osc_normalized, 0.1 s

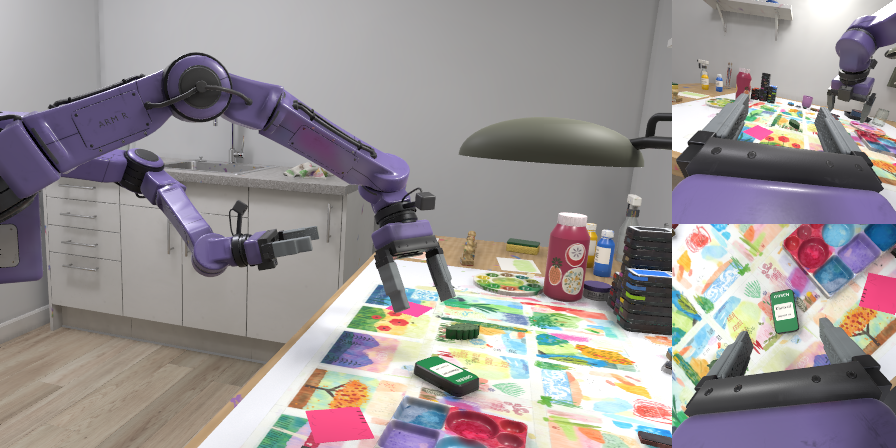R 658 -408 119, 8 -53 -84, -99 -15 0, 94. L 606 -94 150, 80 -55 24, -56 -83 0, 94. Camera 126 -1065 395, 48 86 -19, 88 -48 5

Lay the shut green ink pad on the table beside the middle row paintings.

done
